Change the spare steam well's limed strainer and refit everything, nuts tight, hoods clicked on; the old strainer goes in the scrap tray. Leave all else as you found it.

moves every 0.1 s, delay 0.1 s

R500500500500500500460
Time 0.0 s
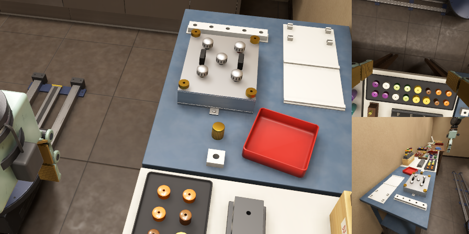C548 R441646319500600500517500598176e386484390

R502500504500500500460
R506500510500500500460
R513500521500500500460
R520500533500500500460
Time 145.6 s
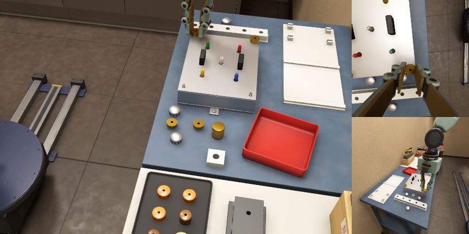C548 R512679495500600500406500534025e444498491

R500499500500459500500
R500499500500459500500
R500499500499459500500
R500498500500459500500
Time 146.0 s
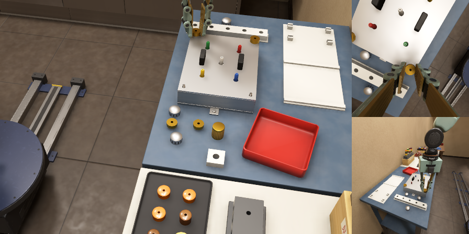C548 R512679495500600500403500474025e444498492

R500498500500459500500
R500498500500458500500
R500498500500458500500
R500498500500459500500
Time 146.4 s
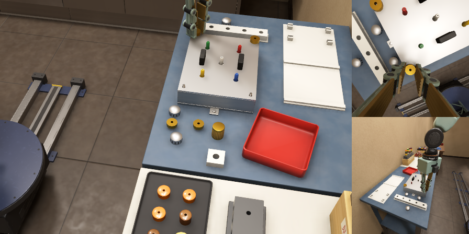C548 R512679495500600500435500424025e444498492

R500498500500459500500
R500498500500469500500
R500498500500485500500
hold
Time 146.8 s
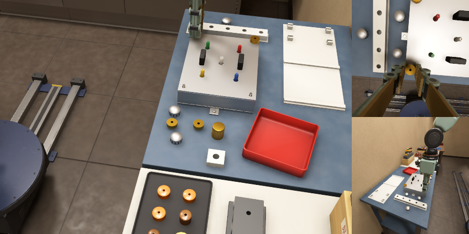C548 R512679495500600500479500402025e444498492

hold
R500499500500501500510
R500500500500503500500
R500501500500517499500
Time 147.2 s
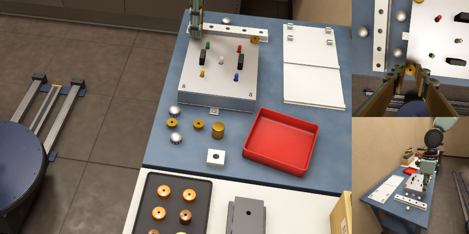C548 R512679495500600500480500402025e444498492

R500501500500532500500
R500501500500540500500
R500500500500541500500
R499500500500541500500
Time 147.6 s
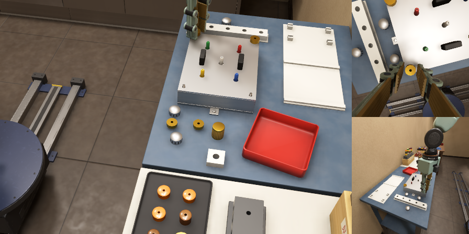C548 R513679495500600500433500426035e444498492

R500500500500542500500
R500500500500541500500
R500500500500541500500
R500500500500541500500
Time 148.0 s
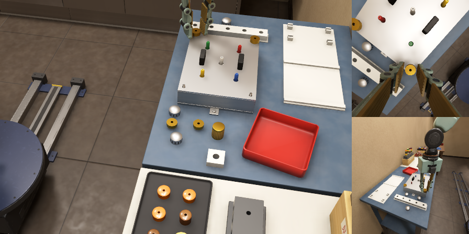C548 R512679495500600500405500470035e444498492

R500500500500541500500
R500500500500541500500
R500500500500541500500
R500500500500541500500
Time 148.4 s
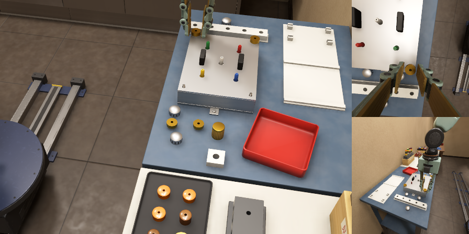C548 R512679495500600500404500529035e444498492

R500500500500541500500
R500500500500541500500
R500500500500541500500
R500500500500542500500
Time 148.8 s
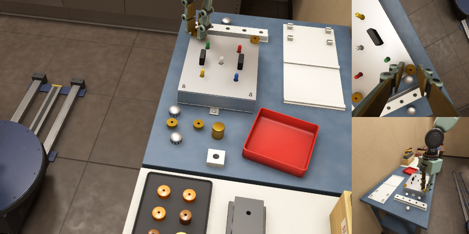C548 R513679495500600500438500578035e444498492

R500500500500541500500
R500500500500541500500
R500500500500541500500
R500500500500542500500
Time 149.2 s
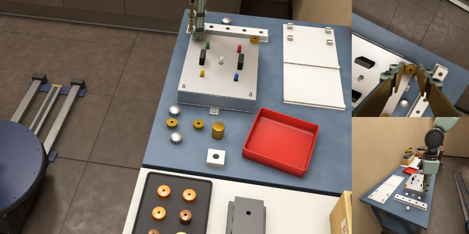C548 R512679495500600500494500600035e444498492

R500500500501541500500
R500500500501541500500
R500500500500541500500
R500501500500541500500
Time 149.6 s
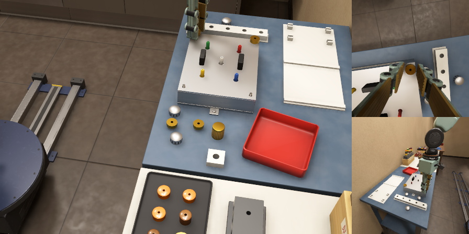C548 R513679494500600500558500581035e444498492

R500500500500541500500
R500499500500542500500
R500500501500541500500
R500500500500541500500
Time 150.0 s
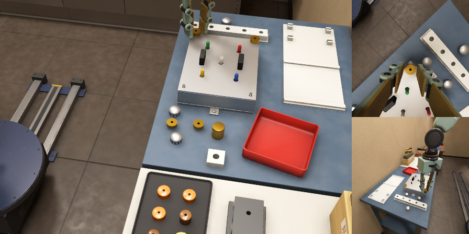C548 R513679495500600500591500541035e444498492

R500500500500541500500
R500500500500542500500
R500500500500541500500
R500500500500541500500
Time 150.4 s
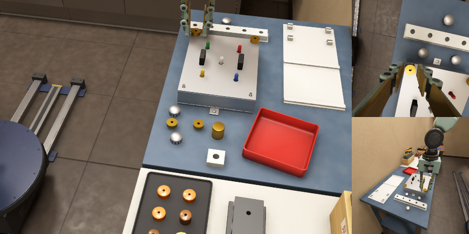C548 R512679495500600500597500475035e444498492

R500500500500541500500
R500500500500541500500
R500500500500541500479
R500500500500531500500
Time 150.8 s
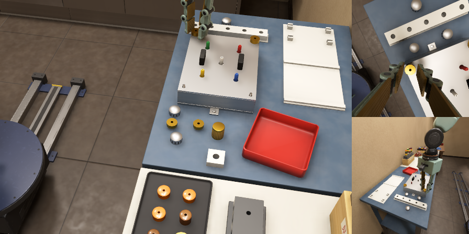C548 R513679495500600500571500429035e444498492

R500500500500515500500
hold
hold
hold
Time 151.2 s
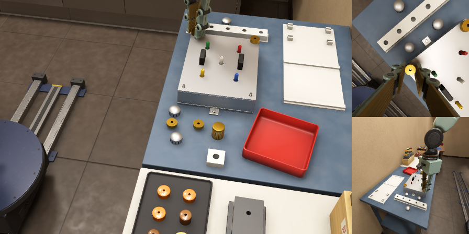C548 R513679495500600500555500416025e445498492

hold
hold
R500500500500483500500
R500500500500466500500
R500500500500458500500
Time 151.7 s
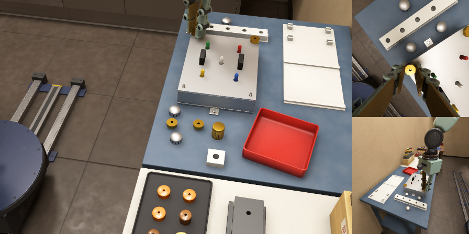C548 R513679495500600500567500426025e445498492

R500500500500458500500
R500500500500458500500
R500500500500458500500
R500499500500459500500
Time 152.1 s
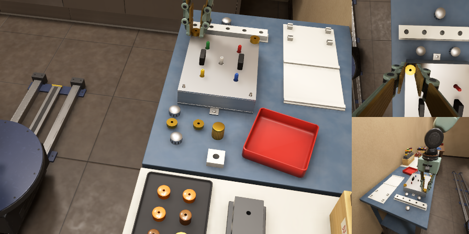C548 R512679495500600500598500479025e444498492

R500499500500459500500
R500499500500458500500
R500499500500458500500
R500499500500459500500
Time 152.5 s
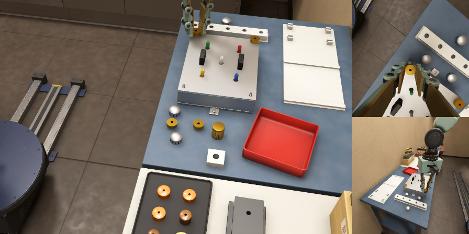C548 R512679495500600500592500538025e444498492

R500499500500458500500
R500499500500458500500
R500499500500458500500
R500499500500459500500
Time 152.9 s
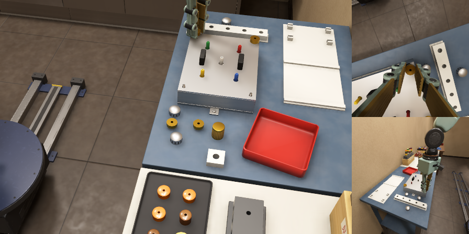C548 R512679495500600500554500584025e444498492

R500499500500458500500
R500499500500458500500
R501499500500458500500
R501499500500459500500
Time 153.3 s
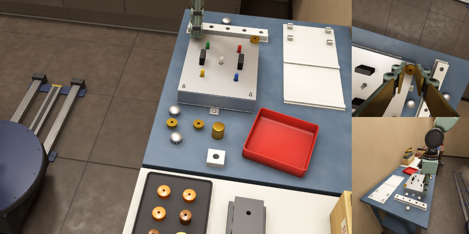C548 R512679495500600500496500600025e444498492

R501499500500458500500
R500498500500458500500
R500498500500458500500
R500498500500459500500
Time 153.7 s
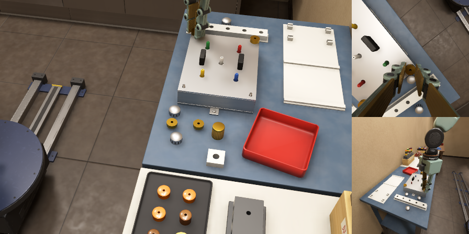C548 R512679495500600500439500579025e444498492

R500498500500458500500
R500498500500458500500
R500498500500458500500
R500498500500458500500
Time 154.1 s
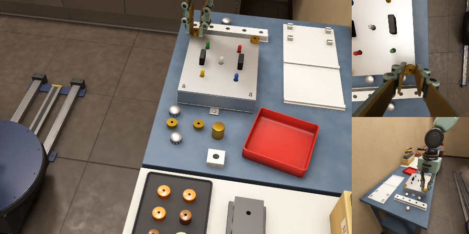C548 R512679495500600500405500530025e444498492

R500498500500459500500
R500498500500458500500
R500498500500458500500
R500498500500458500500
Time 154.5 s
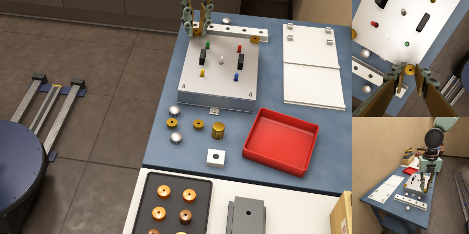C548 R512679495500600500405500470025e444498491

R500498500500459500500
R500500500500459500500
R500500500500466500500
R500500500500482500500
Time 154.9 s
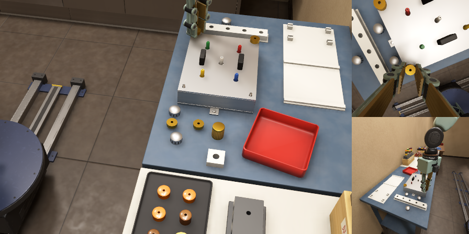C548 R513679495500600500438500421025e444498492

R500500500500495500500
hold
hold
R499496500
R499492500500502500500
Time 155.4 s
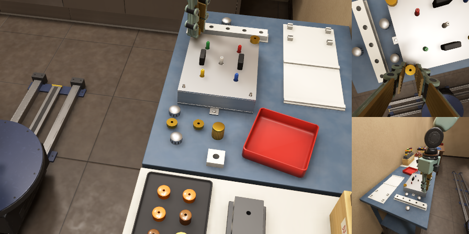C548 R513679495500600500446500416025e444498492

R500486501500515500500
R501484503500529500500
R503487508500537501500
R504492514500539501500
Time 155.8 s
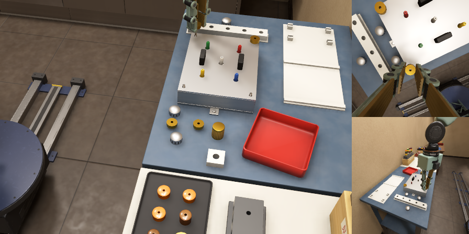C548 R513672496500600500420500440025e441494492

R506497517500539501500
R506498518500539500500
R506500518500539499500
R505502519500539499500
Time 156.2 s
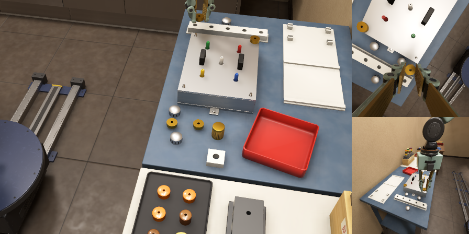C548 R515671502499600500401499486025e442495496

R505503518500539499500
R506504518501539500500
R505506517501539500500
R505507516501539500500
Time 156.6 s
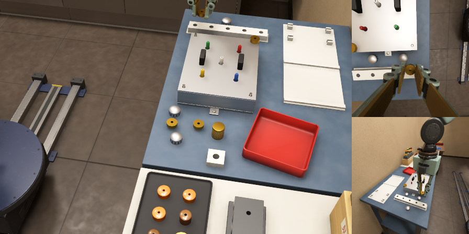C548 R517673510500600500409500542025e443497501

R505510515500539499500
R504512514500540499500
R503515512500541500500
R502517509501541500500
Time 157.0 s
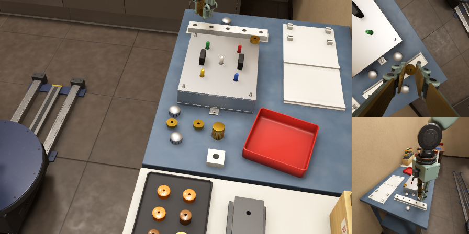C548 R519678516500600500447500585025e445501505

R502519506501541499500
R501519503501541499500
R501516501500534499500
R500512500500521500500
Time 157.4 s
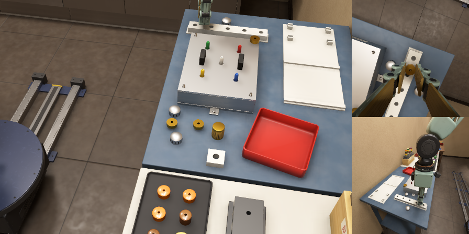C548 R520685518500600500504500600025e448506507

R500508500500511500513
R500503500
hold
hold
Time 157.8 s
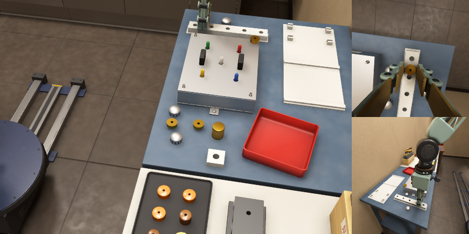C548 R520688518500600500518500598038e450509507

hold
hold
R500496500
R501491500500501500500
R502483498500508500500
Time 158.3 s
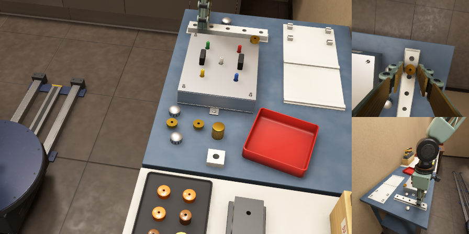C548 R520687518500600500518500598038e450509507

R505478496500516500500
R511475489500527501500
R520477483500536501500
R525483477500540501500
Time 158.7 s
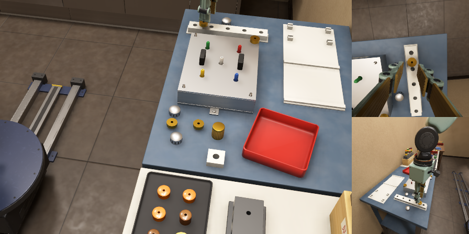C548 R523678515500600500546500589038e447504506

R527489476500541500500
R529493474500541500500
R530495474500541499500
R530497474499541499500
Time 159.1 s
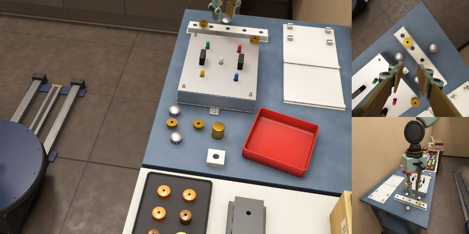C548 R535673505499600501588500548038e449507498

R529499474499541499500
R530500474499541499500
R529501473500540499500
R527503476500537499500
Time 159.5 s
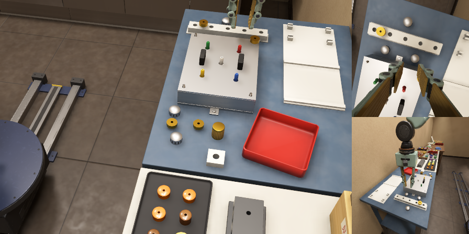C548 R547672494499600500599501490038e454514492

R522507480499533499500
R514513488499524498500
R505518496499515498500
R501517500499507498500
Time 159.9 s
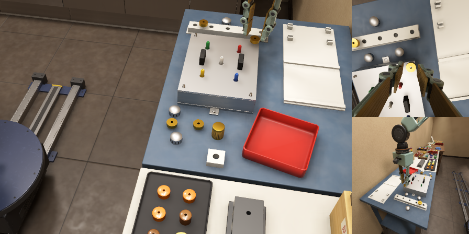C548 R555676487499600501586501449038e459523486

R499512501
R500505500
R500502500
R500500500500500500500
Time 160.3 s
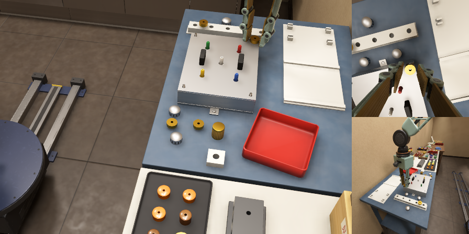C548 R555680487500600500584500446038e460526487

hold
R500500500
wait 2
R500501501500500500476
hold
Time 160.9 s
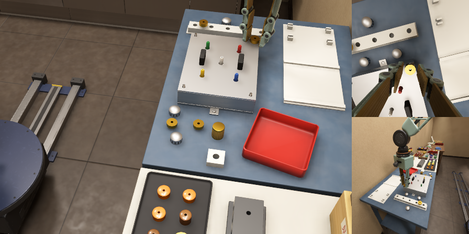C548 R555680487500600500584500446038e460525487

hold
hold
hold
hold
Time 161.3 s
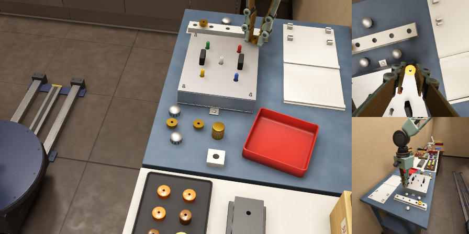C548 R555680487500600500584500446025e460526487

R500500500500497500500
R500499500500483500500
R500499500500467500500
R500499500500458500500
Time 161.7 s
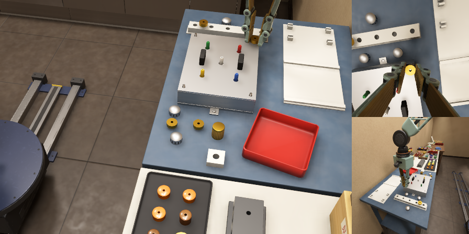C548 R555680487500600500592500460025e460526487

R500499500500457500500
R500499500500458500500
R500499500500457500500
R500499500500457500500
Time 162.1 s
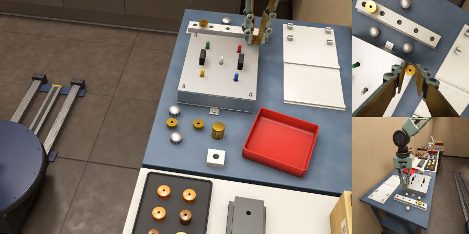C548 R555680487500600500598500521025e460526487

R500499500500458500500
R500499500500458500500
R500499500500457500500
R500499500500457500500
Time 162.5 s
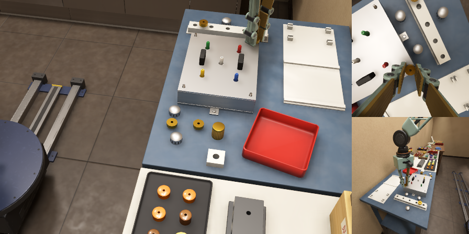C548 R555680487500600500567500574025e460525487

R500499500500458500500
R501498500500458500500
R501498500500457500500
R501498500500457500500
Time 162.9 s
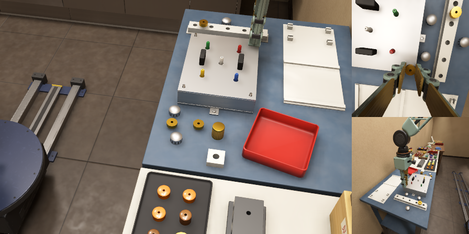C548 R555680487500600500511500599025e460525487

R501498500500458500500
R501498500500458500500
R501498500500457500500
R501498500500457500500
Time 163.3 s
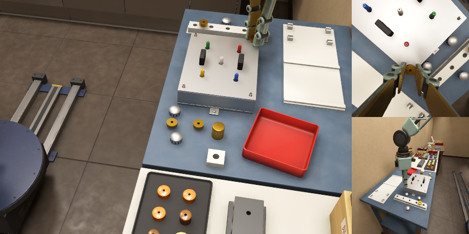C548 R555680487500600500451500587025e460525487

R500498500500458500500
R500498500500458500500
R500498501500457500500
R500498501500457500500
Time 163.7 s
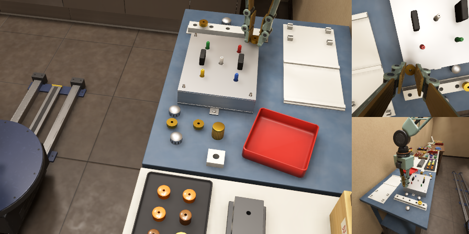C548 R555680487500600500410500543025e460525487

R500498501500457500500
R500498500500457500500
R500497500500458500500
R500497501500458500500
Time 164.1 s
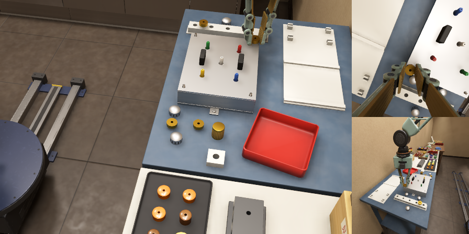C548 R555680487500600500402500481025e460525486

R500497501500457500500
R500497501500458500500
R500497500500458500500
R500497500500458500500
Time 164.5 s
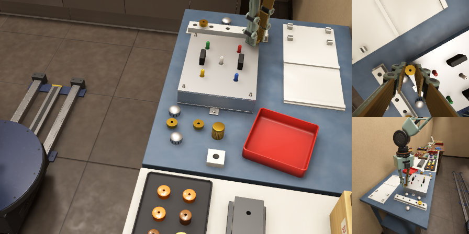C548 R555680487500600500431500428025e460525486

R500497501500457500500
R499497501500468500500
R499497501500485500500
hold
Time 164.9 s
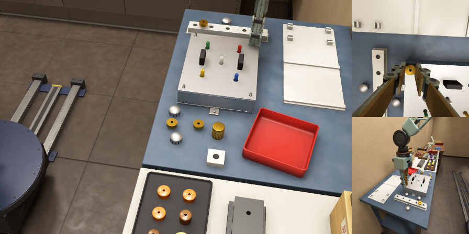C548 R555680487500600500476500403025e460525486

hold
R499498500500500500510
R499499500500503500500
R499500500500518500500
R500499500500533500500
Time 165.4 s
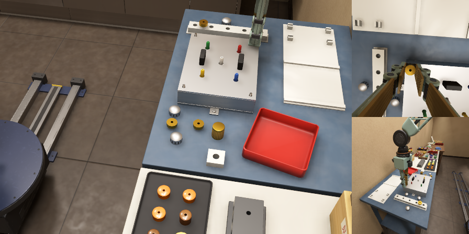C548 R555680487500600500473500404031e460525486

R500500500500541500500
R500501500500543500500
R499501500500542500500
R500500500500541500500
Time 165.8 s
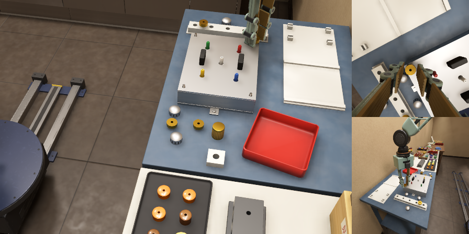C548 R555680487500600500424500435035e460525486

R500500500500542500500
R500500500500542500500
R500500500500542500500
R500500500500541500500
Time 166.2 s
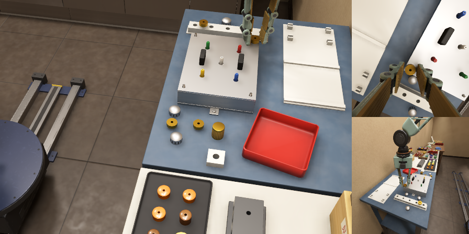C548 R555680487500600500400500490035e460525487

R500500500500542500500
R500500500500541500500
R500500500500542500500
R500500500500542500500
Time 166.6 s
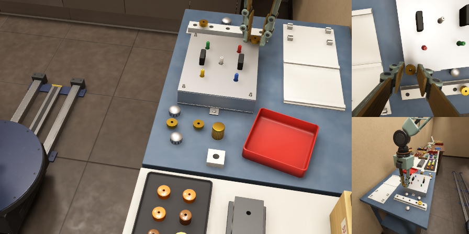C548 R555680487500600500417500556035e460525487

R500500500500542500500
R500500500500541500500
R500500500501542500500
R500500500501542500500
